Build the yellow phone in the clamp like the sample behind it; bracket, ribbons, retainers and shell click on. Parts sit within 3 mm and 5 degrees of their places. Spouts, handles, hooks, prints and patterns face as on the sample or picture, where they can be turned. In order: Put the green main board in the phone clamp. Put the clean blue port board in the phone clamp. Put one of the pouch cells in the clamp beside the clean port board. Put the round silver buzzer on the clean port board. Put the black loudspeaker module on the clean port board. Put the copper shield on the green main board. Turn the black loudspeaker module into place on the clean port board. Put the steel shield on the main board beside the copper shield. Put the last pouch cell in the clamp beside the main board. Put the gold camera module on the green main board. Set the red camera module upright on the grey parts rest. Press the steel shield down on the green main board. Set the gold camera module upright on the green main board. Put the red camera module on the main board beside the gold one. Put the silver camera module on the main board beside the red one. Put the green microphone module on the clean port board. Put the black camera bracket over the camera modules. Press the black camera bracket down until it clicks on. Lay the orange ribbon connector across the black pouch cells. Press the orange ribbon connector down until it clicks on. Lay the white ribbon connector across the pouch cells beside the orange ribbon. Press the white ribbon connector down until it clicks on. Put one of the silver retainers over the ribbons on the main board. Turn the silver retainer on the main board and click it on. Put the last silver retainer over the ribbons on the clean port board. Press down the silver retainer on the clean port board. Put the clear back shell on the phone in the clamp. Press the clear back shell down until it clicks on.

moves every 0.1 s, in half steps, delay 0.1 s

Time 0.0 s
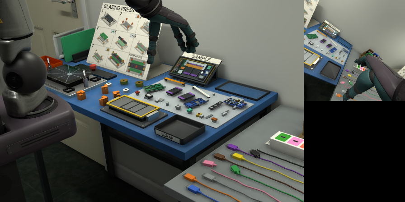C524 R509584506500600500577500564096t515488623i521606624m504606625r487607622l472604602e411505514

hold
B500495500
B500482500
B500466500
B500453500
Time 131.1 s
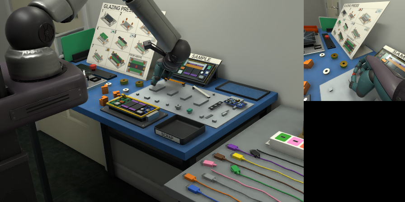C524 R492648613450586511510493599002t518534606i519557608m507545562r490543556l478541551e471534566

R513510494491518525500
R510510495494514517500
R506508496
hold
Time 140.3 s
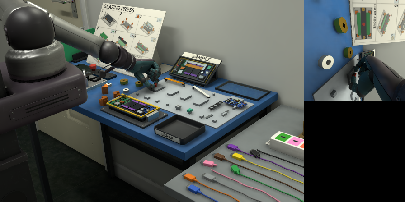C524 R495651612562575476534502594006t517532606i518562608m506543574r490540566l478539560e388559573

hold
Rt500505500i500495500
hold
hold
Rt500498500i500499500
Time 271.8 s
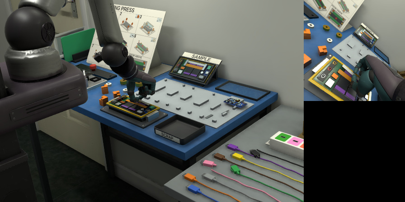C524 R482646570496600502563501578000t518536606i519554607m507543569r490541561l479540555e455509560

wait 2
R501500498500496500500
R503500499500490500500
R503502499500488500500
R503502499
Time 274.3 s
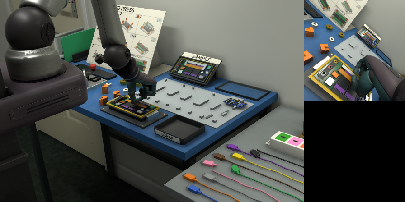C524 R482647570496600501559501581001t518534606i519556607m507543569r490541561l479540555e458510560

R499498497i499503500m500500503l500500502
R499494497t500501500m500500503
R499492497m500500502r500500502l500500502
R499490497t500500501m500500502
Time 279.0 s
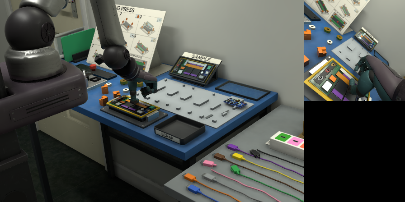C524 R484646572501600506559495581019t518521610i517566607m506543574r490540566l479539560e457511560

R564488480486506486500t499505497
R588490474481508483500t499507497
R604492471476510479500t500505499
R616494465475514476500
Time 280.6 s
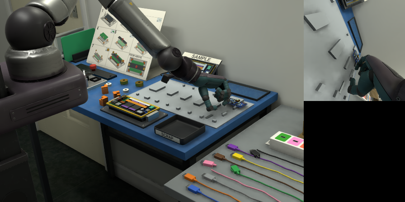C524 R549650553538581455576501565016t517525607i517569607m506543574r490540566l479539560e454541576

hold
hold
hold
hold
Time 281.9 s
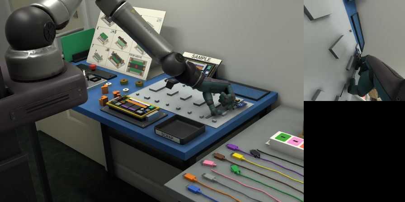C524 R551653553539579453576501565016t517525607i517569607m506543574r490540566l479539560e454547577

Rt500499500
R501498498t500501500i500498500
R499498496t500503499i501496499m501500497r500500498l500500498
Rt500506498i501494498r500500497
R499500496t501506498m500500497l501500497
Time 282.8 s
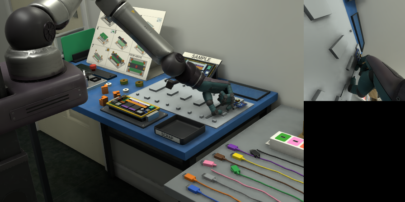C524 R552653553539579453576501565013t517527606i518566607m506543569r491540561l480539555e454547577

Rt500504499i500495499m500500497r499500497l500500498
Ri501495498m500500497l500500498
Rm500500497r500501498l500501498
R499494497m500501498
R494486498
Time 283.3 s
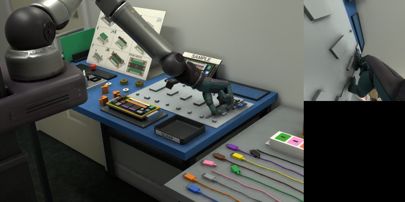C524 R551653553539579453576501565013t517527606i517566607m506543565r490540558l479540553e454547577

R478474503503500503500m500501499r500501499l500501499
R459464509506498506500t500501499i500497499r500502499
R432460518511498510500i500498499m500500501r500502500l500501501
R408464525516498516500m500500503r500501502l500500502
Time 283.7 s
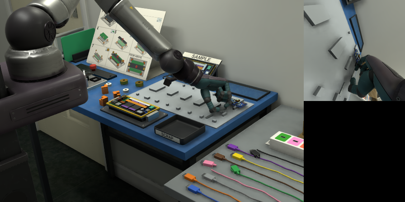C524 R549650553538580453576501565013t517527607i517566607m506544563r490541557l478541552e452542577

R387468530519498519500
R375474534520496520500m500500503r500499502
R371478535522496521500t500502499i501497499m500500501
R369484534522496521500i501496499
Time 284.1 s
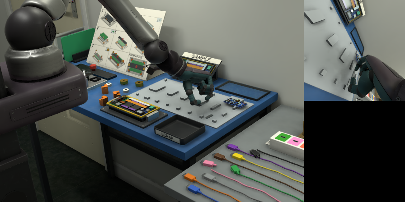C524 R532645558531587462575502566013t517527606i517566607m506544566r490542559l478541553e447527573

R369486534522496521500t500503499m500500498r499501499l501500499
R369490534522496523500i500495498m500500497r499501498
R366492535522496523500t500504498l500501498
R367496534522496523500i501495498m500501498r500501498
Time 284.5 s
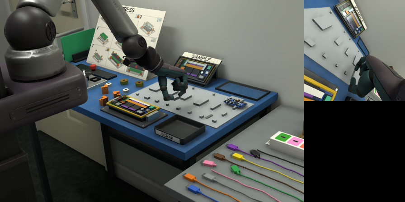C524 R511643565522594474573502568013t517527607i518566608m506544565r490542558l479541553e442515569

R367500534522496523500i501494498r500501498
R370502532522496521500i501495498
R383504531520496520500t500503499e474484491
R397508527517496517500i501496499m500499501r500500501l501499500e477492498
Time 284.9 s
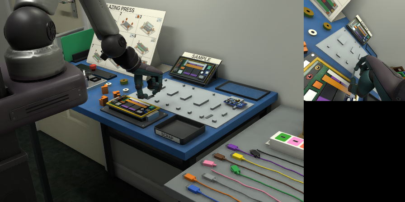C524 R489643571511598486571502570014t517527607i517566608m506545563r490543556l478542551e437508565

R423510519514498514500t500502499m500499502r500499502l501499501e484502503
R445512512509498510500m500499503r500499503l501499502
R468510506
R484506503503498503500m500500502l500499502
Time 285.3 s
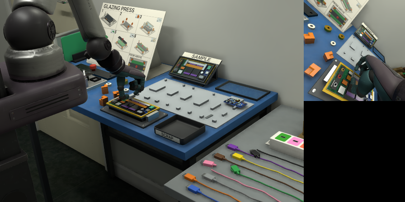C524 R474644576503600494570502571013t517527607i518566608m506544565r490542558l479541552e434508565

hold
hold
Rt500503499i500498499r500500501
Ri500498500r500499500
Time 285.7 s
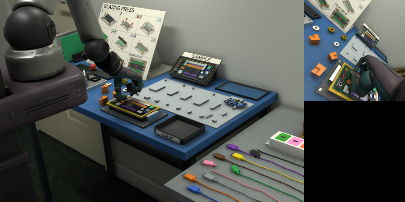C524 R472645576502600495570502572010t517529606i518562607m506544567r490542559l478540554e434508565

Rt500504501i500496501m500499507r500498506l501499505
Rt500504501r500499506
Ri500496501
Rt500503500i500495500
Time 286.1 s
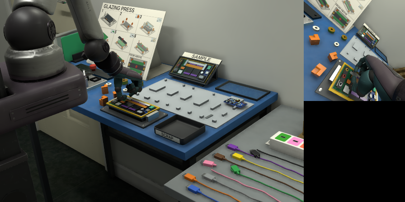C524 R472645576502600495570502572004t517532606i518559608m506543572r490540564l479539558e434508565

Rt500503500i500495500
Rt500499500i501495500
Rt500499499i500499499
R501498496500502500500t500500499i500499499
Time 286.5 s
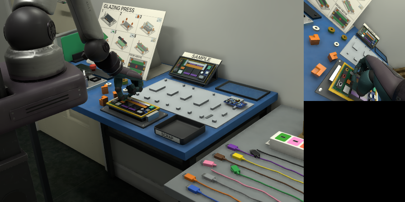C524 R472645576502600495570502572000t517536606i519554608m506543574r490540566l479539559e434508565

R501498496504508501500i500501499
R501498496506516502500t500499500i499505500
R499500496509522503500t500498501i499507501
R501500496509524505500
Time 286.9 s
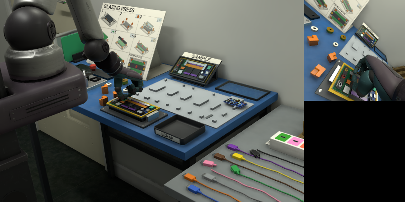C524 R472645576501600497572502569000t517535606i519555607m506543574r490540566l479539559e434508565

R501500496509524505500
R501498496507520505500t500499500
Ri500501500
hold
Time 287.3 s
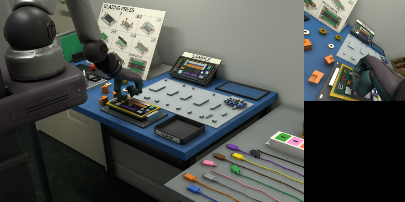C524 R473645576498600501580501559004t517533606i518560608m506543574r490540566l479539559e434509566

hold
hold
R501500498
R501502498503502499500
hold
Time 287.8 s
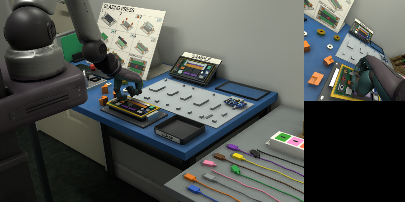C524 R472645576498600502582501557004t517533606i518561608m506543574r490540566l479539559e433509566

R499504497
R499504497
R499506497
hold
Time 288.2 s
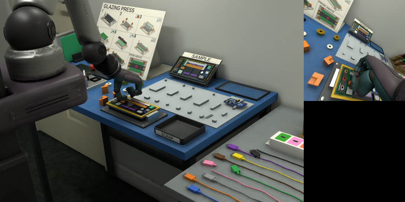C524 R472646576498600503582500557004t517533606i518561608m506543574r490540566l479539559e433510566

R501504498
hold
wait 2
Rt500505500i500495500
hold
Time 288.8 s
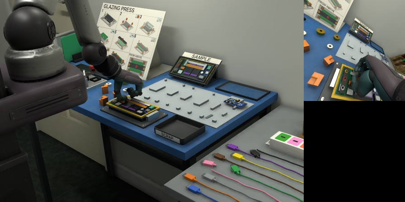C524 R472647576498600503582500557004t517533606i518561608m506543574r490540566l479539559e434511567

R499500497
Rt500498500i500495500
Ri501495500
Rt500499499i500499499
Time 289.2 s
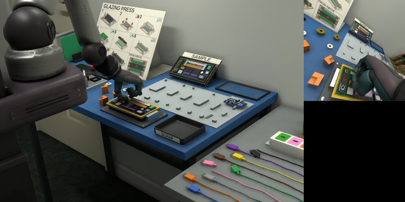C524 R472647576498600503582500557000t517536607i519556608m506543574r490540566l479539559e434511567

Rt501503498i500499498m500500498r500500498l500500499
Rt501504498m500500497r500500497l501500497
Rt501505499i500497499m500500497
Rt501504499m500500497r500500497
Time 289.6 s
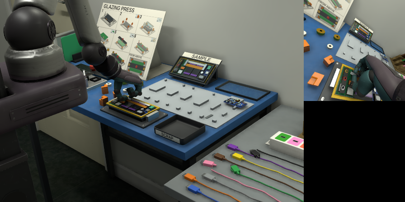C524 R472647576498600503582500557000t517535605i519555607m506543572r490540564l479539558e434511567

R501498498500498500500m500500497r500500497l500500498
R501498498500496500500m500500497l500500498
R501496498500490500500m500500497r500500497l500500498
R499494497500484500500m500500497l500501498
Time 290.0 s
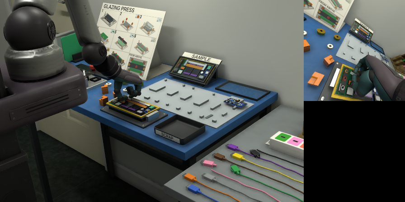C524 R472647576498600503582500557000t518536606i519555608m507543569r490540561l479539555e434511567

R499494497500476500500
R499494497502468501500i501496498m500501498r500501498l500501499
R499494497502460501500
R501494498502456501500
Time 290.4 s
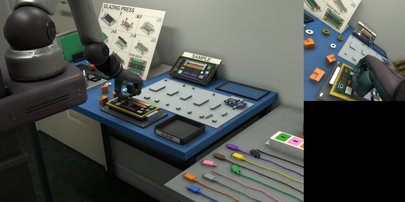C524 R472646576498600503575500566000t518536606i519555608m507544566r490540559l479540553e438510566

R501494498502454501500t500504498r500502499l500501499
R501496498502452501500
R499496497502452501500
R499496497502452501500
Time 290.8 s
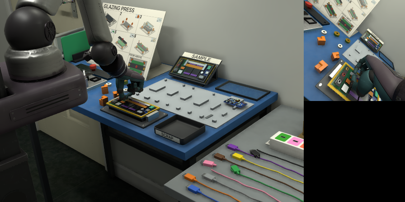C524 R472646576497600503556500583000t518536606i519554607m507544565r490542557l478541552e447509563

R499496497502452501500e539502486
R501498498502452501500
R501498498502452501500
R499498497502452501500
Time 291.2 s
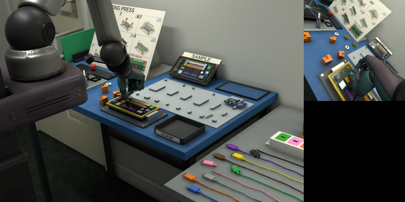C524 R472645577496600502531499595000t518536606i519554607m507544565r490543557l478541552e454509561

R499498497502452501500
R499498497502452501500
R498498499502452501500
R499498497502452501500
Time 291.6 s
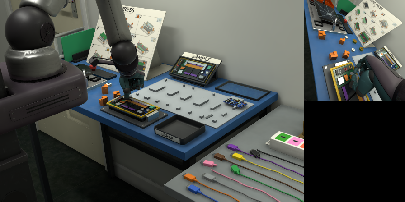C524 R472645577495600502505498600000t518536606i519554607m507544565r490543557l478541552e459509558

R499498497502452501500
R499500497502454501500
R499500497502454501500
R501500498502452501500
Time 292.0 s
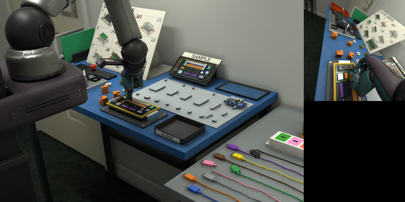C524 R472645577495600502478497598000t518536606i519554607m507544565r490543557l478541552e463510557

R501500498500452500500
R499500497500452500500
R499500497500456500500e495514513
R498500499502460501500
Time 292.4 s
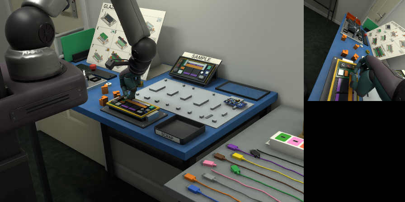C524 R472645577495600500453497588000t518536606i519554607m507544565r490543557l478541552e464511557

R498500499502468501500
R499502497502476501500
R501500498500484500500
hold
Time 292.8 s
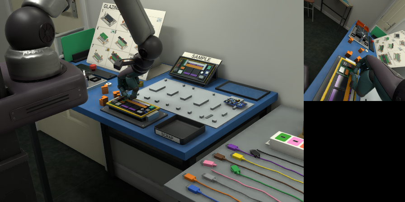C524 R471645577494600500437496577000t518536606i519554607m507544565r490543557l478541552e464513559

hold
R499500497
hold
hold
Ri500499500
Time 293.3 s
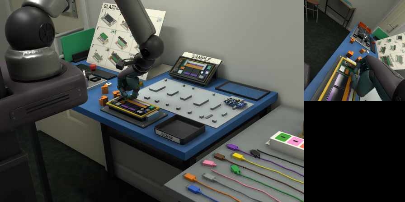C524 R472646577494600500434497575000t518536606i519554607m507544565r490543557l478541552e463514560

R501500498502498501500t500503498r500499501l501500501
R501502498m500500501
R501504498i500499500
R501504498m500500502r499500501l500499501
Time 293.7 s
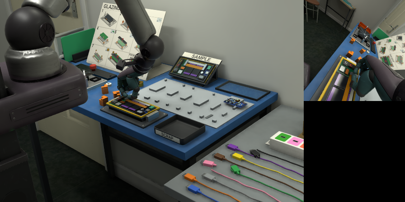C524 R472646577494600500433496574000t518536606i519554607m507544565r490542558l479541553e464514560

R501504498
Rr500500501
Rr500500501l500500501
Rm500500501
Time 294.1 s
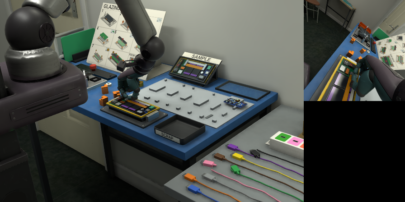C524 R472647577494600500433496574000t518536606i519554608m507544567r490542559l478540554e464515560

hold
hold
Rt500501499i500499500
Rt500500501i500499500m500500499
Rt500498500i500502500
